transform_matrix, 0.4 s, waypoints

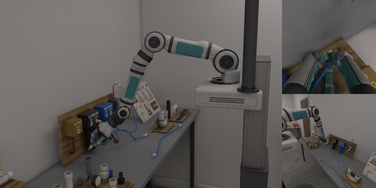R 731 187 110, 65 23 -73, 72 13 68, 5, tips 0 -8 146, 10 -2 145, 5 9 145, -6 11 146, -11 -5 146. Base. Camera -102 1436 711, 39 -90 -22, -92 -39 -4
matrix: -0.253 0.719 0.648 0.731 0.964 0.134 0.228 0.187 0.077 0.683 -0.727 0.110; gripper: 0.005; thumb: 0.000 -0.008 0.146; index: 0.010 -0.002 0.145; middle: 0.005 0.009 0.145; ring: -0.006 0.011 0.146; little: -0.011 -0.005 0.146
base: 0.000 0.000 0.000

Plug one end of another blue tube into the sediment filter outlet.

matrix: -0.261 0.721 0.642 0.718 0.962 0.139 0.235 0.188 0.080 0.679 -0.730 0.132; gripper: 0.000; thumb: 0.000 -0.003 0.143; index: 0.001 0.000 0.140; middle: 0.002 0.002 0.141; ring: -0.002 0.003 0.141; little: -0.002 0.000 0.141
